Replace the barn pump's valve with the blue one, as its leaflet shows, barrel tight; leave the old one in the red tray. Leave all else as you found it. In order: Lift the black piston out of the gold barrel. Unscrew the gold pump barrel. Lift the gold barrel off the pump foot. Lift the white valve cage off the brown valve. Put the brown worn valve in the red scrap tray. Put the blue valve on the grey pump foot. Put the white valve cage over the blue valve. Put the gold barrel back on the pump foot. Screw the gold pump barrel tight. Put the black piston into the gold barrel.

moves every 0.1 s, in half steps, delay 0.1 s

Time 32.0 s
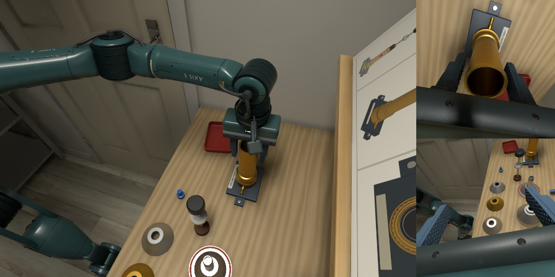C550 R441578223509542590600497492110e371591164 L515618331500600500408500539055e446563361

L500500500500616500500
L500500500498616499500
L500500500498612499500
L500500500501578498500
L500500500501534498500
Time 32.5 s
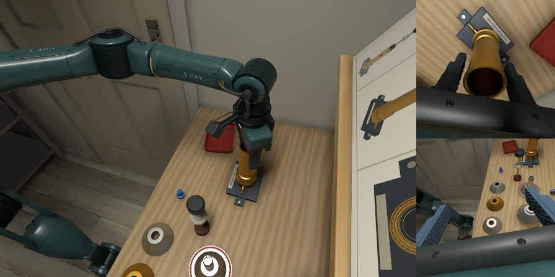C550 R441578223509542590600497492110e371591164 L515618331500600499487501599055e446562362

L500500500500508500500
hold
hold
L500500500500498500479
hold
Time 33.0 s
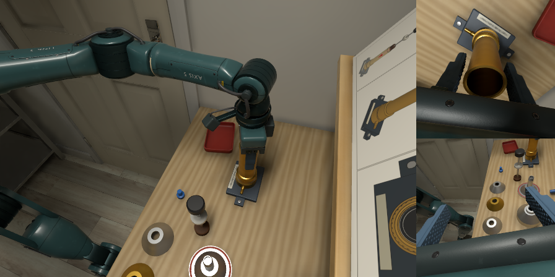C550 R441578223509542590600497492110e371591164 L515618331500600500502500600055e446562362

L500500500500500500500
hold
L500500500500498500500
L500500500500462500500
L500500500499418502500
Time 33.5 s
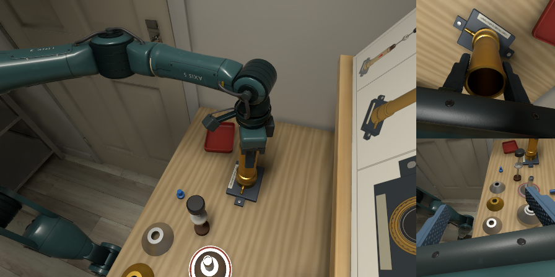C550 R441578223509542590600497492110e371591164 L515618331500600500502500600045e446562362

L499500502499392502500
L499500502499386502500
L500500500499384502500
L500500500499384502500
L500500500499384502500
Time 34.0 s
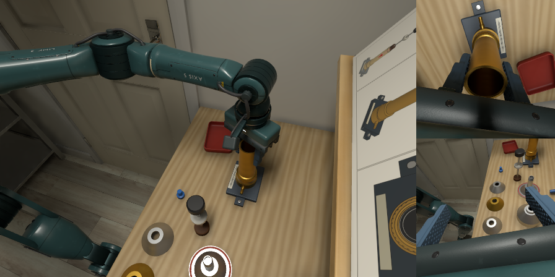C550 R441578223509542590600497492110e371591164 L515618331500600501423500564045e446563362

L500500500497384500500
L500500500497384500500
L500500500497384500500
L500500500499384502500
L500500500499384502500
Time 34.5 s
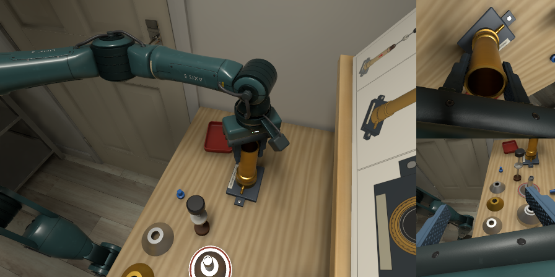C550 R441578223509542590600497492110e371591164 L515618331500600500406500466045e446564361

L502502501499384502500
L500502500499384502500
L500502500499384502500
L500502500497384500500
L502502501497384500500
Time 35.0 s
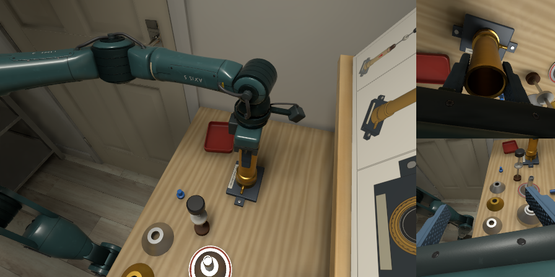C550 R441578223509542590600497492110e371591164 L515617331500600501481501402045e446565361

L502502501497384500500
L502502501497384500500
L502502501497384500500
L502502501497384500500
L502502501497384500500
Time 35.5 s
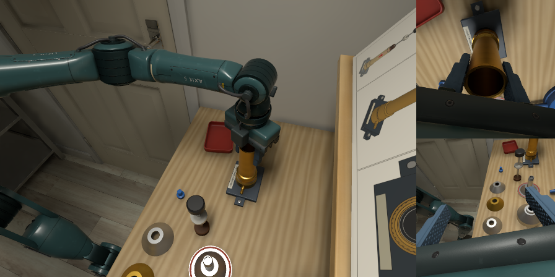C550 R441578223509542590600497492110e371591164 L515617331500600501575501434045e446566361

L502502501498382499500
L502502501498386499500
L502502501498422499500
L502502501498466499500
hold
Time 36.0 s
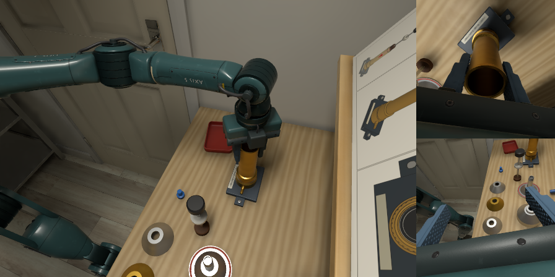C550 R441578223509542590600497492110e371591164 L515617331500600501597500522045e446567360

hold
L502502501498500499510
hold
hold
L500500500
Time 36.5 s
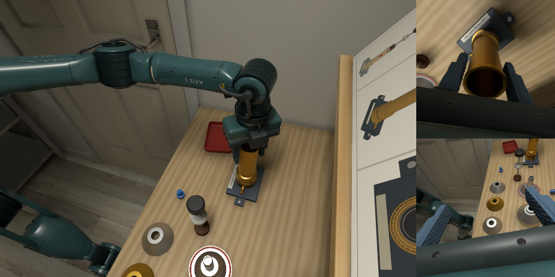C550 R441578223509542590600497492110e371591164 L515618331500600500597500526055e446568360

L500500500500504500500
L500500500500538500500
L500500500500582500500
L500500500500608500500
L500500500500614500500
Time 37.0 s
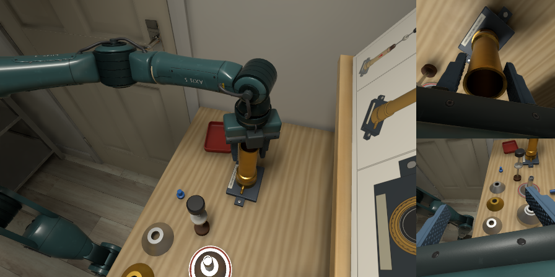C550 R441578223509542590600497492110e371591164 L515618331500600500600500498055e446567360

L500500500498616499500
L500500500500616497500
L500500500501616498500
L498500499501616498500
L500500497500616500500
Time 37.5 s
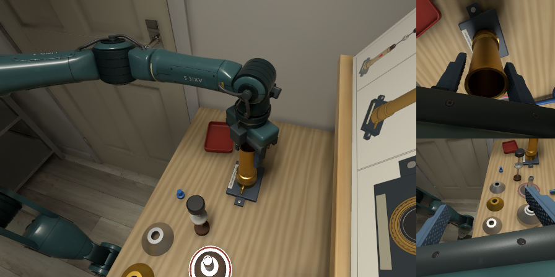C550 R441578223509542590600497492110e371591164 L515618332500600500550500413055e446566361

L500498500500616500500
L500500500500616500500
L500500500500616500500
L500500500500616500500
L500500500500614500500
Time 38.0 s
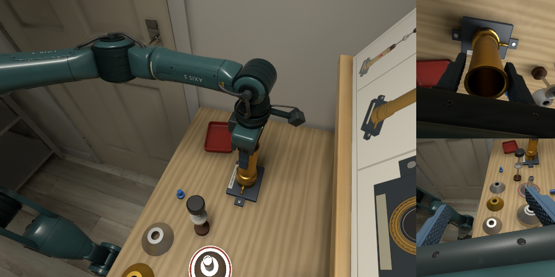C550 R441578223509542590600497492110e371591164 L515618331500600500450500414055e446565361

L500500500498616499500
L502500501498616499500
L500500500501616498500
L500500500501616498500
L500500500500616500500
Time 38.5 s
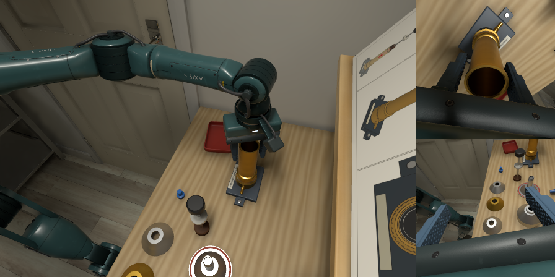C550 R441578223509542590600497492110e371591164 L515618331500600500400500499055e446563362

L500500500500614500500
L500500500500616500500
L500500500500616500500
L500500500500616500500
L500500500500612500500
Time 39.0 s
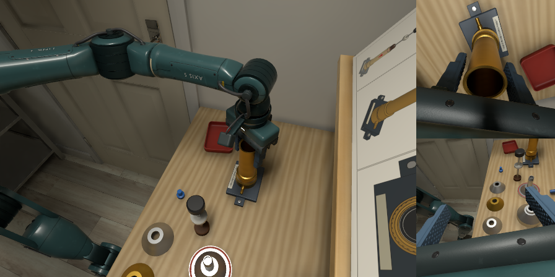C550 R441578223509542590600497492110e371591164 L515618331500600500448500586055e446563362

L500500500500580500500
hold
L500500500500508500500
hold
hold
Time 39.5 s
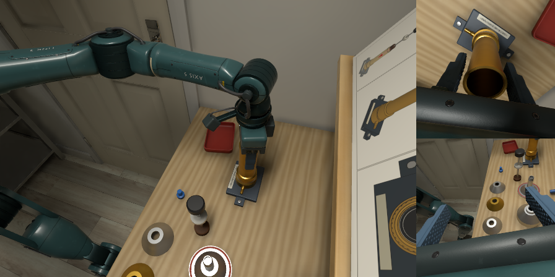C550 R441578223509542590600497492110e371591164 L515618331500600500502500600055e446562362

L500500500500498500480
hold
hold
hold
L500500500498498499500
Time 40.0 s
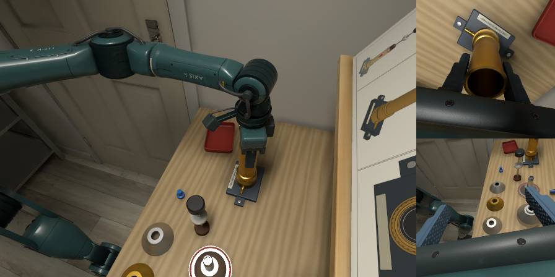C550 R441578223509542590600497492110e371591164 L515618331500600500502500600046e446562361

L500500500500464500500
L500500500500420500500
L500500500500394500500
L500500500500388500500
L499500502500388500500
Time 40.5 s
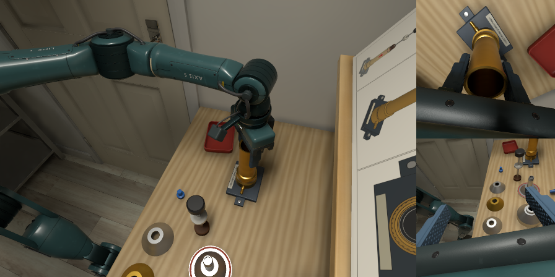C550 R441578223509542590600497492110e371591164 L515618331500600500457500590045e446563362

L500500500500388500500
L500500500500388500500
L500500500499388502500
L500500500499386502500
L500502500499388502500
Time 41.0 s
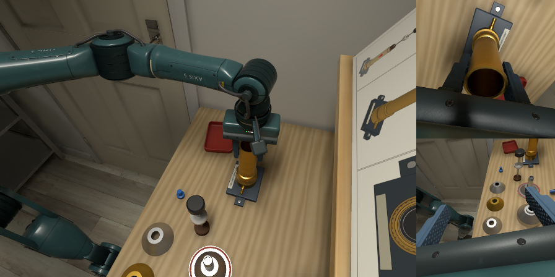C550 R441578223509542590600497492110e371591164 L515618331500600500401500511045e446563361

L500502500499386502500
L500502500499388502500
L500502500499388502500
L500502500499388502500
L500502500499386502500
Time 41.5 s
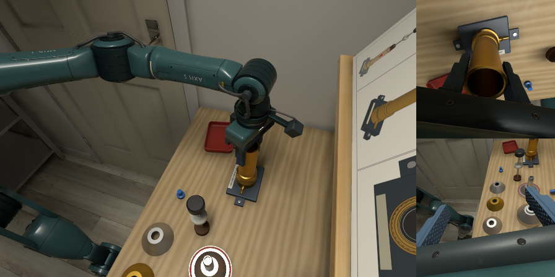C550 R441578223509542590600497492110e371591164 L515617331500600500437500422045e446564361

L502502501499386502500
L502502501499388502500
L502502501497388500500
L502502501497388500500
L502502501497386500500
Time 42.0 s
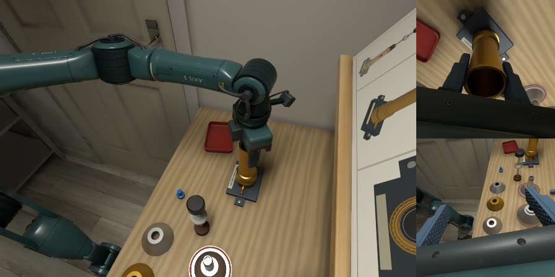C550 R441578223509542590600497492110e371591164 L515617331500600501533501406045e446565361

L502502501497386500500
L502502501498388499500
L502502501500388500500
L500502503500390500500
L499496502500418500500
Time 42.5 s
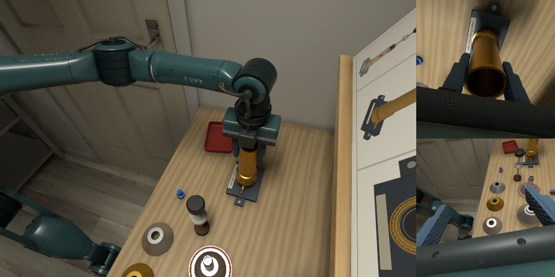C550 R441578223509542590600497492110e371591164 L515617331500600500598500478045e446567360

L499488502500452500500
L502480501500474500500
L500474500500480500500
L500480500500488500500
L500486500
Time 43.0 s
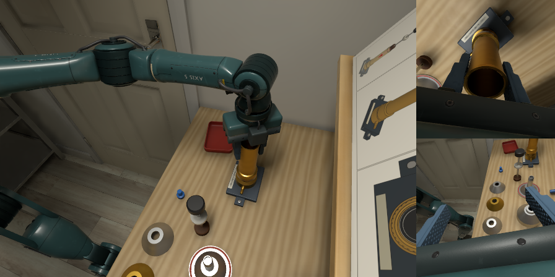C550 R441578223509542590600497492110e371591164 L515615332500600500597500524045e446566361

L500492500
hold
hold
hold
L500478500
L500460497500504500500
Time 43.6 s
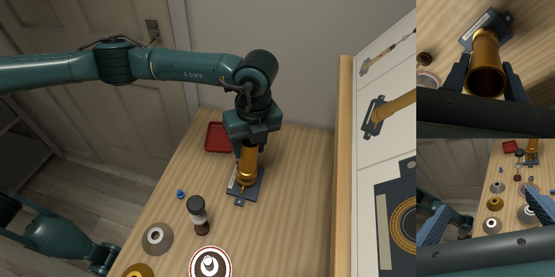C550 R441578223509542590600497492110e371591164 L515614331500600500597500525045e446566361

L497450488498524499500
L490458477500550500500
L486480466501578498500
L483504456501598498500
L483518454500606500500
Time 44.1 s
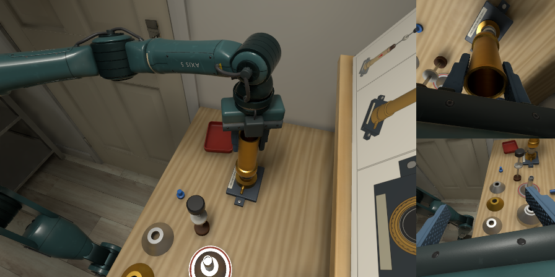C550 R441578223509542590600497492110e371591164 L514605327500600500600500492045e447563360

L483518454500608500500
L483516454500606500500
L481516452500606500500
L483516454500606500500
L483516454500608500500
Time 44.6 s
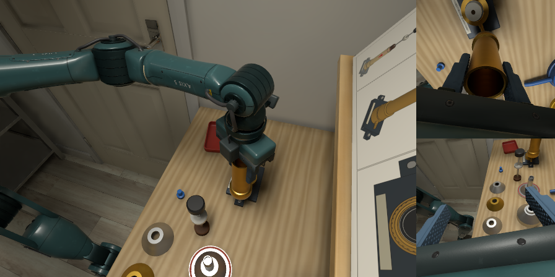C550 R441578223509542590600497492110e371591164 L509611315500600500551500414045e447565358

L483516454500608500500
L483516454498606499500
L483518454498606499500
L483522456500602500500
L488536467500576500500
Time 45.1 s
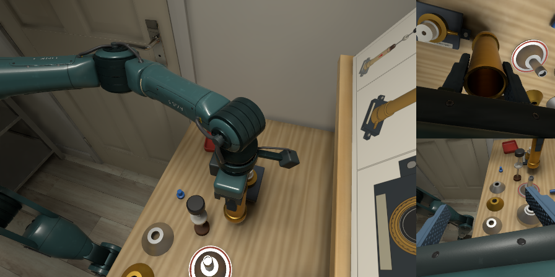C550 R441578223509542590600497492110e371591164 L505616303500600500458500409045e449566354

L494548482500546500500
L495544493500520500500
L500524497500506500500
L500508500
hold
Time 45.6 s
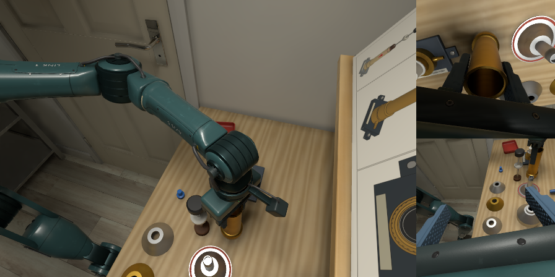C550 R441578223509542590600497492110e371591164 L503626298500600500426500432045e449570351

hold
L499502502500500500514
hold
hold
L500500500
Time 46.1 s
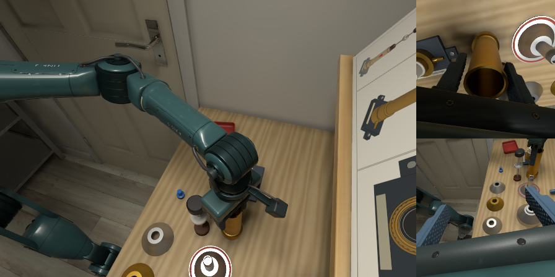C550 R441578223509542590600497492110e371591164 L503626298500600500426500432059e448570351

L500496500
L500472500
L502444501
L502420507500496497500
L505414517501486496500
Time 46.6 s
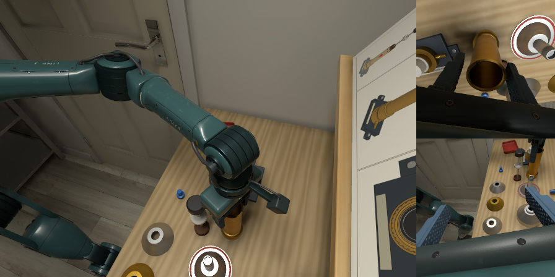C550 R441578223509542590600497492110e371591164 L503621299500600500426500432059e449568351

L512434543500462487500
L520462572499438479500
L525490588495426473500
L526506589492422471500
L526524587489424471500
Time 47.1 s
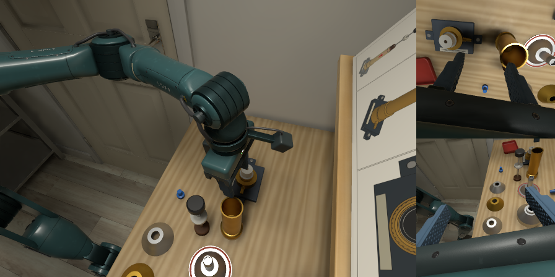C550 R441578223509542590600497492110e371591164 L507607312514599502459508409059e445563363

L523540581488432473500
L518562565489448479500
L512578543491464485500
L507574521495480491500
L503554510
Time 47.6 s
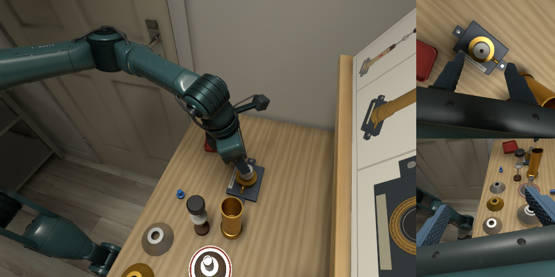C550 R441578223509542590600497492110e371591164 L512620330533594505512501401059e436568376

L500528503
L500510500
hold
hold
L507520501
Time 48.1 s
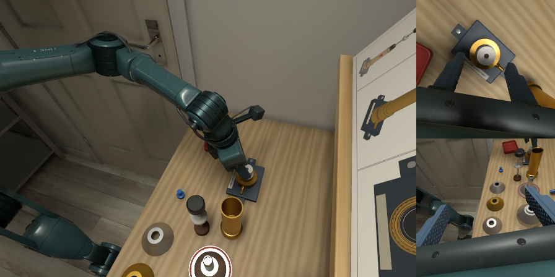C550 R441578223509542590600497492110e371591164 L513627331535594505515500401059e435570376

L516538502
L515542504
L510530503
L506516502
L503506500
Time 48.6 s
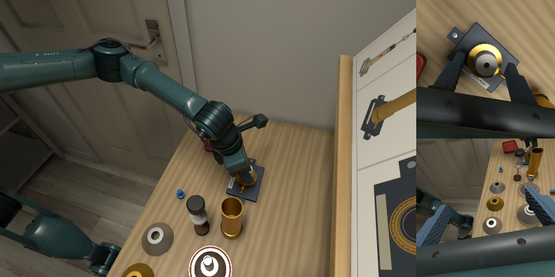C550 R441578223509542590600497492110e371591164 L515634332534594505515500401059e436573374

hold
hold
L500500500500500500461
hold
hold
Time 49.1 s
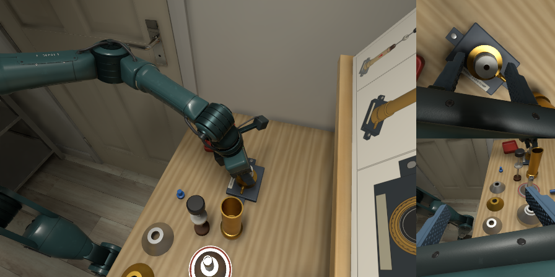C550 R441578223509542590600497492110e371591164 L516635331535594505515500401056e437573373

hold
hold
hold
L500496500
L500482500
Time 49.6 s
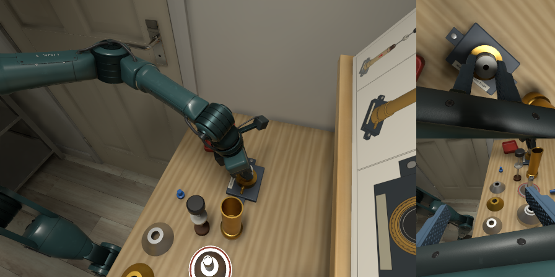C550 R441578223509542590600497492110e371591164 L516635332535594505515500401029e437573373

L499466502
L488458506
L471462511500498500500
L447490519500494500500
L427526524500492500500
